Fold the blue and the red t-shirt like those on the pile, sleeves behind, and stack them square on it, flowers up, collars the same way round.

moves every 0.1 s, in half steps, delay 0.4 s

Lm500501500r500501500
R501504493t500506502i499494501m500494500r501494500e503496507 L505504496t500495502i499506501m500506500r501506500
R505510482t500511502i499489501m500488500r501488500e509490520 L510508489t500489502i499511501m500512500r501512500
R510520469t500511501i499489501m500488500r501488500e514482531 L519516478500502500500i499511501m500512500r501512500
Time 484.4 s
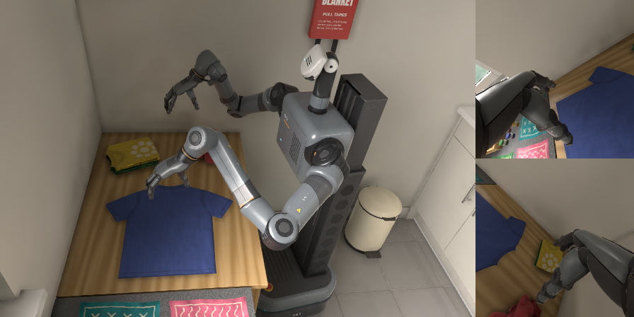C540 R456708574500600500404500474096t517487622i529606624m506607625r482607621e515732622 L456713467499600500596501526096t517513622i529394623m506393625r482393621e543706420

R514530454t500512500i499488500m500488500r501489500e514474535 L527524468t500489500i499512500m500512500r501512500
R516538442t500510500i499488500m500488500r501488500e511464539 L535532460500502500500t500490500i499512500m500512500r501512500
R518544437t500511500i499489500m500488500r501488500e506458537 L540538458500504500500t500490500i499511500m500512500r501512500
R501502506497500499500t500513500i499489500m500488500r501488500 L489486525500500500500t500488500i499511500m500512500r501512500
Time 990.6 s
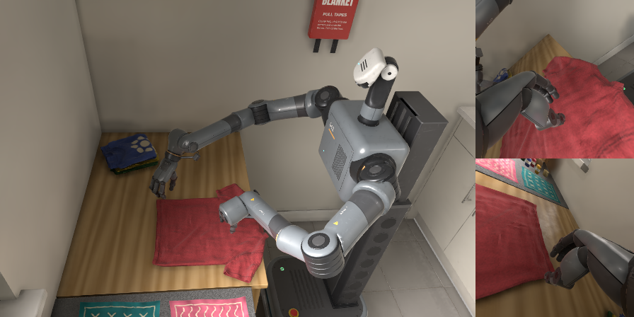C540 R446767511500600500444500417034t517522623i526572625m506572624r485572621e536707574 L510767475500600500514500401034t517479623i526428625m506428625r485428621e563685387

R501498497 B500500568
L502498499500498500500 B500500568
R500500500500498500500 B500500564
R500500500 B500500554
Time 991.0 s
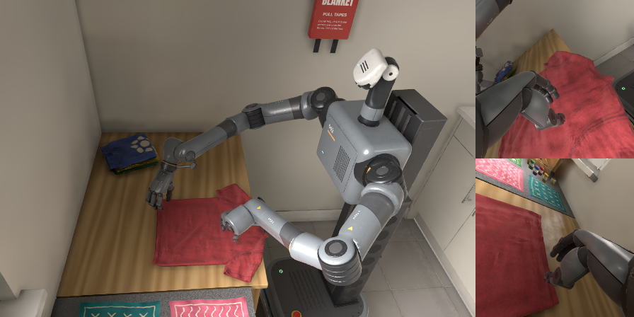C540 R446767492500600500453500412034t517522623i526572625m506572624r485572621e528707564 L513767462500600500524500403034t517479623i526428625m506428625r485428621e576685381

B500500541
R500500504 L499500503 B500500525
L498500505
R499500507500502500500 L496500506500502500500
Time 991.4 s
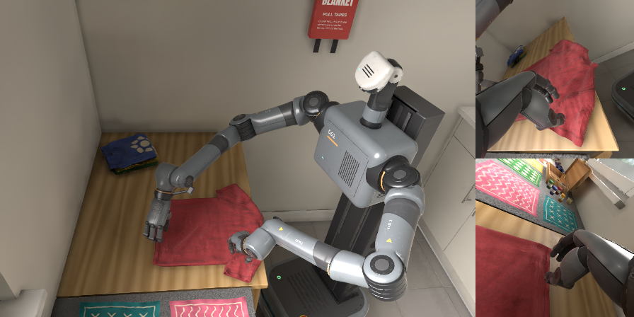C540 R451767455500600500473500404034t517522623i526572625m506572624r485572621e517707543 L523767440500600500544500410034t517479623i526428625m506428625r485428621e601685373

hold
hold
hold
hold
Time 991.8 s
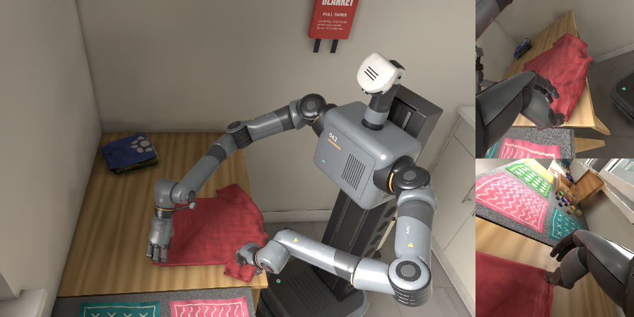C540 R455767440500600500482500402034t517522623i526572625m506572624r485572621e513707533 L528767431500600500552500415034t517479623i526428625m506428625r485428621e612685371

hold
hold
R496504502 L496504500
R495510502 L491510500
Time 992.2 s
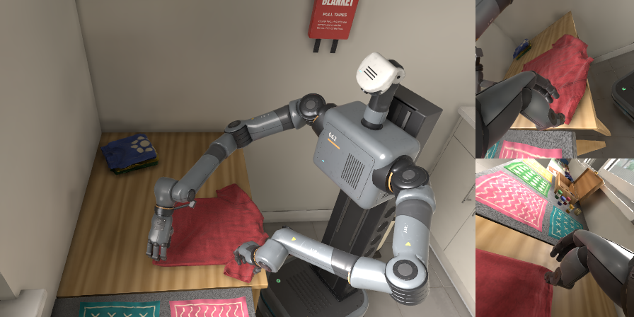C540 R455767441500600500480500402034t517522623i526572625m506572624r485572621e514707534 L528767432500600500551500414034t517479623i526428625m506428625r485428621e611685372

R490516502 L487516501
R488520503 L483522501
R489526505 L484528503
R489532505 L486532502
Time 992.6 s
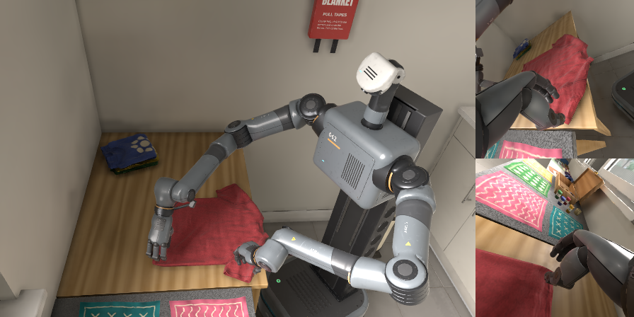C540 R455767442500600500480500402034t517522623i526572625m506572624r485572621e514707534 L527767432500600500551500414034t517479623i526428625m506428625r485428621e611685372

R491534504 L491532500498500501500
R494534501 L495532498
R498532501 L497530499
R498528501 L501528502
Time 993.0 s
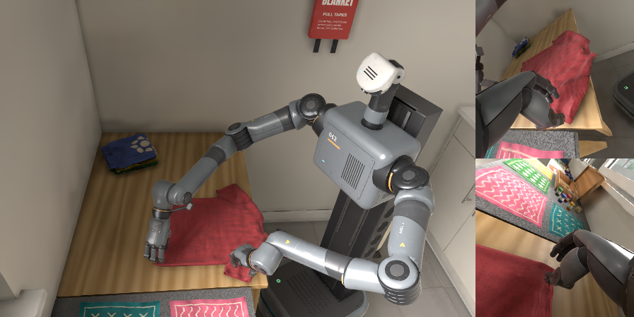C540 R452772442500600500480500402034t517522623i526572625m506572624r485572621e514708531 L524772432500600500551500414034t517479623i526428625m506428625r485428621e607688374

R499522503 L501520502
R499516503 L500514500
L500508500
hold
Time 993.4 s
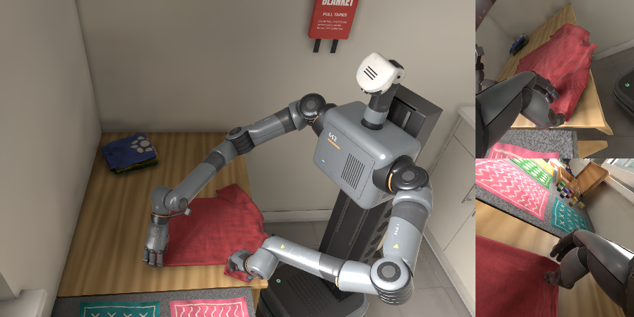C540 R451779442500600500480500402034t517522623i526572625m506572624r485572621e515710527 L523779432500600500551500414034t517479623i526428625m506428625r485428621e605693375

hold
R499508503t500501501i500497500m500498500r500497500 L498508501t500497500i500502500m500502500r500502500
R500508504t500503500i500495500m500495500r500495500 L497508503t500495500i500504500m500505500r500505500
R501508506t500503500 L497508503i500504500
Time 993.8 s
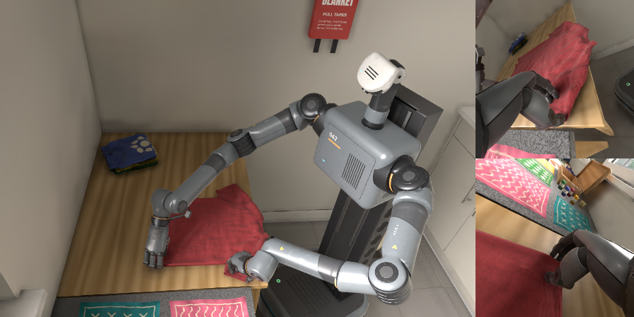C540 R451782443500600500481500402033t517522623i526572625m506572624r485572621e516710525 L523781432500600500551500414034t517479623i526429625m506429624r485428621e605694376

R501510508t500504500i500495500m500495500r500495500 L497508503t500495500i500504500m500504500r500505500
R501510506i500495500m500495500r500495500 L497508503t500495500i500504500m500504500r500505500
R501510506t500502501i500495500m500495500r500495500 L499508503i500504500m500504500r500505500
R501510506t500503500i500495500m500495500r500495500 L499508503t500495500i500504500m500504500r500505500
R501510506t500503500i500495500m500495500r500495500 L497510503t500495500i500504500m500504500r500505500
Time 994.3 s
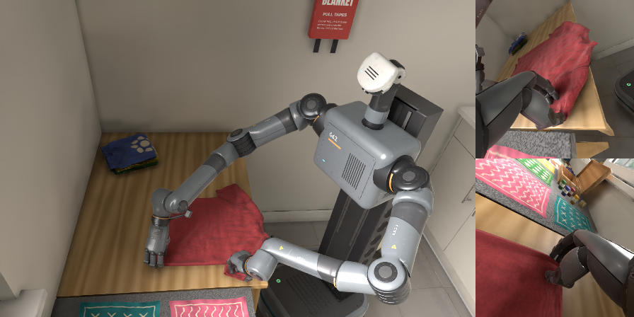C540 R451782443500600500481500402027t517524623i525568625m506568624r486568621e516711526 L522781433500600500551500414028t517477624i525432624m506433624r486432621e604695377

R501510508t500503500i499495500m500495500r500495500 L497510503t500494500i500504500m500504500r500505500
Rt500503501i499494500m500495500r500495500 L497510503t501494499i500504500m500504500r500505500
R500510504t500502501i499494500m500495500r500495500 L497510503t501493499i500504500m500504500r500505500
R499510507t500503501i499494500m500495500r500495500 L498510505i500504500m500504500r500505500
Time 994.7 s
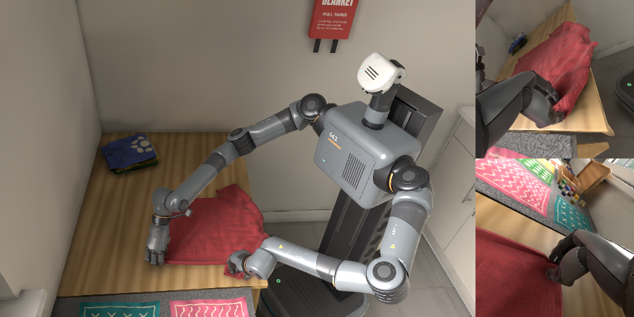C540 R451782444500600500480500402017t517529623i525563625m506563625r486562621e516711527 L522781434500600499551500414020t516473624i525437624m506437624r486438621e604695377

Rt500505500i499493500m500495500r500495500 L499510503i500504500m500504500r500505500
Rt500505500i499493499m500495500r500495500 Lt500496500i500504500m500504500r500505500
Rt500505500m500494500r500495500 Li500504500m500504500r500505500
Rt500502500i500496499m500496500r500496500 Lt500496500i500504500m500504500r500505500
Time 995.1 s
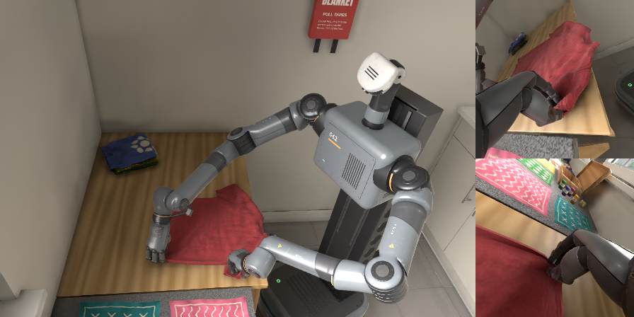C540 R451782445500600500481500402007t517533623i524556625m506557625r487556621e516711528 L521781435500600499551500414010t516469623i525442624m506442624r487443621e603695377

Rt501515495i499490496m500495497 Lt500495500i500504500m500504500
Rt503528489i499482493m500491495 L501510497i500505500m500504500
R499512503t505537482i498477489m500489493 Lt501497499i500504499m500501500
Lt502483494i499509496m500505497
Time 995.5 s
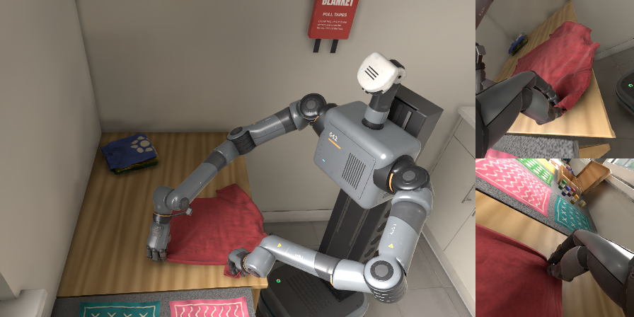C540 R451781446500600500481500402000t517535624i524552625m506552625r487550621e516711529 L521781436499600500551500414002t516465623i524446624m506447624r487449621e603695378

Lt504471488i499516493m500508496
Lt505464483i498520491m500511495
hold
hold
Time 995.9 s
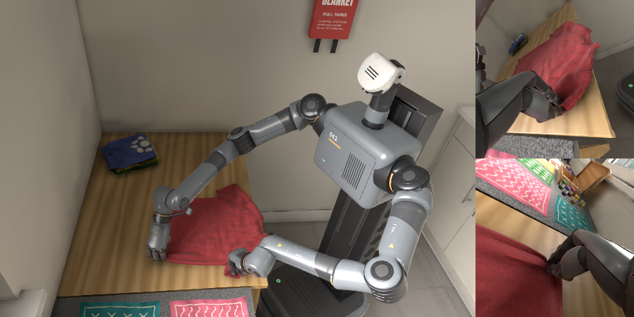C540 R451781446500600500480500402000t516537624i524551625m506551625r487548621e516711529 L521781436499600500551500414000t516464624i524449625m506449625r487453621e603695378

Lm500511494
L501508497i498520490
R498508501497500499500 L501502497499500498500e499492498
R499504503495500498500 L500492500497500497500e495484498
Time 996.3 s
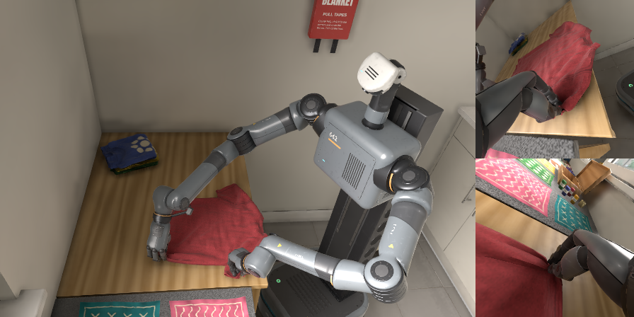C540 R451782446500600500480500402000t516538624i524551625m506551625r487548621e516711529 L521781436499600500551500414000t516463624i524450625m506449625r487453621e603695378

R499498503495500498500 L499480503495500498500
R500492504493500499500 L497468508493500499500
R498486505491500500500 L500462513493500499500
R497482508491500500500 L499462516491500500500
R499484507491500500500 L498464519490500498500
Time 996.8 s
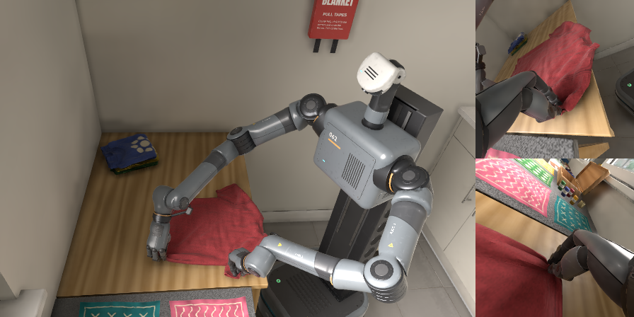C540 R451781446500600498481499402000t516538624i524551625m506551625r487548621e516712530 L521781435500600498551499414000t516462624i524450625m506449625r487453621e602694377

R500486509490500498500 L497466521490500498500
R498486510490500498500 L496468526490500498500
R500490509490500498500 L497470532491500500500
R500490509490500498500 L497472537491500500500
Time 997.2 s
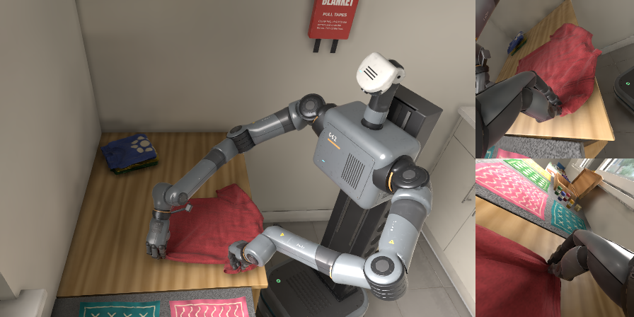C540 R451779447501600493481493402000t516538624i524550625m506551625r487548621e516712533 L520773438501600493551493414000t516462624i524450625m506449625r487453621e601689377

R498490510491500500500 L497476537490500498500
R499492512491500500500 L495482537490500498500e469486519
R499494512490500498500 L496486539491500500500
R499494512490500498500 L496486544491500500500
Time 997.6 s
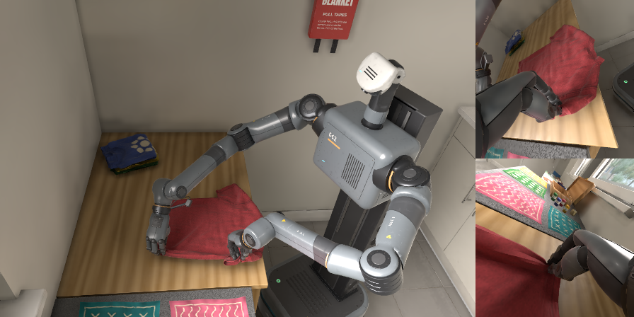C540 R451776448502599486480486403000t516538624i524550625m506551625r487548621e517713537 L520766443502599486551486415000t516462624i524450625m506449625r487453621e597685378

R499494512491500500500 L495488542491500500500
R499496512491500500500 L495492542491500500500
R499498512490500498500 L495496542491500500500
R497502512492502497500 L496502544492500497500
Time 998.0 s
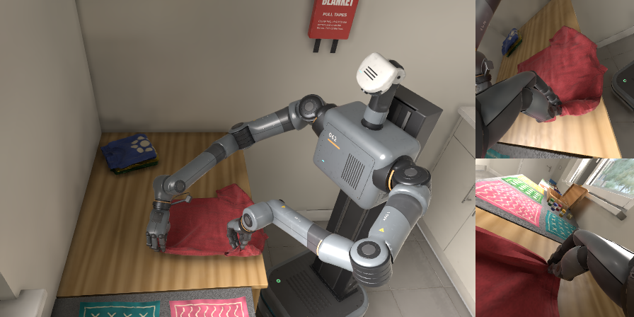C540 R451774450503598479480480404000t516538624i524550625m506551625r487548621e517714541 L519762451503598478551480416000t516462624i524450625m506449625r487453621e591683382

R499502512493500499500 L496506544492500497500
R499500512491500500500 L496508544491502500500
R500502513490500498500e504502509 L497508541491502500500
R499502512490500498500 L497512541491500500500
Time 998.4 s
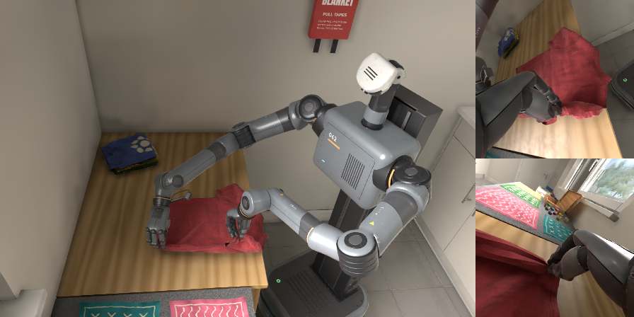C540 R450773453504596472480473406000t516538624i524550625m506551625r487548621e519715543 L518759460504596472551474418000t516462624i524450625m506449625r487453621e584683388

R498502510490500498500 L496516539491500500500
R500506509490500498500 L495520537491500500500
R499508512489500500500 L496524535489500500500e472506550
R499510512491500500500 L497528532488500499500e475506551
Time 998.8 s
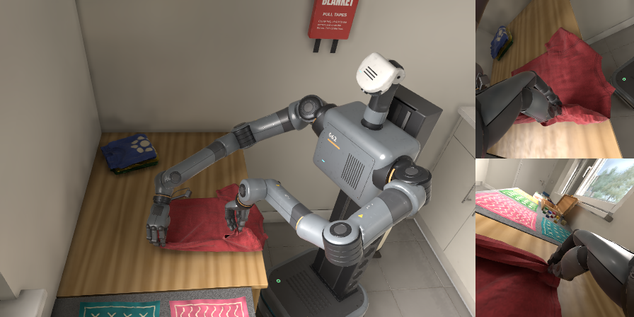C540 R450774455505594466480467408000t516538624i524550625m506551625r487548621e520716545 L517761470505594466550468420000t516462624i524450625m506449625r487453621e577684396

R500508509490500498500 L498532529490500498500
R499510507488500499500 L498536525491500500500
R500512504490500498500t506534483 L499536516491500500500
R499510503490500498500 L499534512491500500500
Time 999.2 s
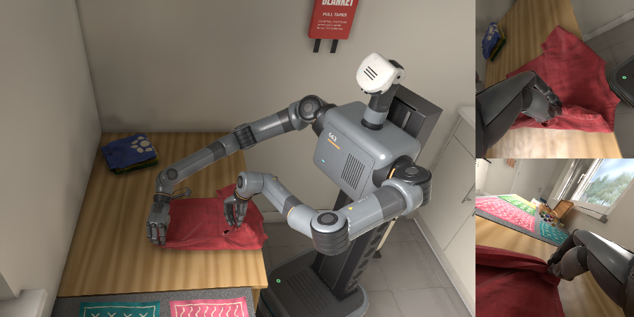C540 R450775457506591459479461410000t516538624i524550625m506551625r487548621e521718545 L516765478506591459550461422000t516462624i524450625m506449625r487453621e571686406

R499508503493500499500 L500530509491500500500
R501506502496500500500 L501524506
R502504499496500500500 L499514503497500499500
L500506500
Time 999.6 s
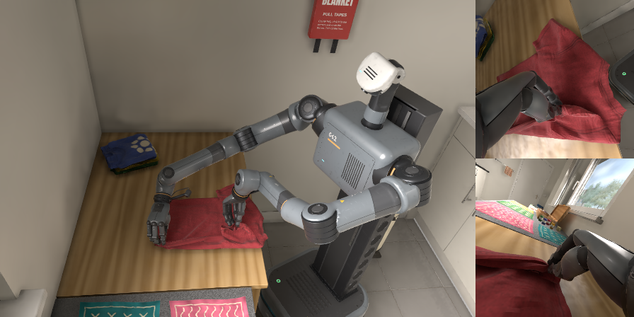C540 R449777459508587452479454414000t516538624i524550625m506551625r487548621e522719543 L515773483508587452549455426000t516462624i524450625m506449625r487453621e567689415

hold
hold
hold
R499500503 L501500502
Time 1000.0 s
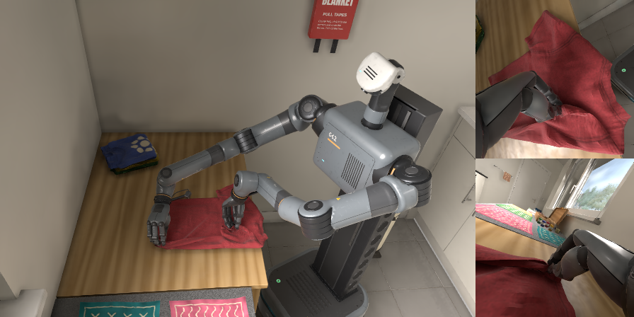C540 R449778459508585448479450416000t516538624i524550625m506551625r487548621e522720541 L515778484508585448549451428000t516462624i524450625m506449625r487453621e566692420

hold
L500500500
hold
hold
L499498503
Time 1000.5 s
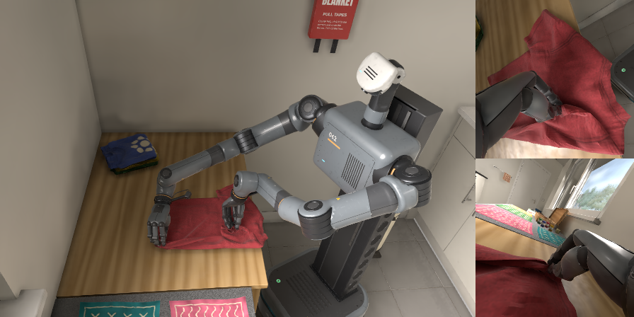C540 R449778459508585448479450416000t516538624i524550625m506551625r487548621e522720541 L515778484508585448549451428000t516462624i524450625m506449625r487453621e567692420

R500498500 L499496507
R501498502 L500492511
L500492513
R499500503 L499496518
R499500503 L499498518
R499500503 L499502516
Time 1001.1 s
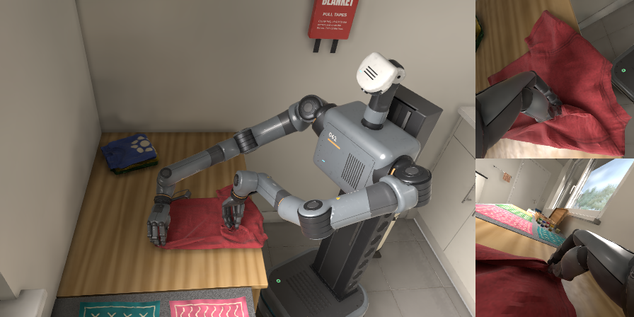C540 R449778459508585447479450416000t516538624i524550625m506551625r487548621e522720541 L515778485508585448549451428000t516462624i524450625m506449625r487453621e566692421

R501502502 L498506514
R501502502 L499506512
L500506509
L502504504
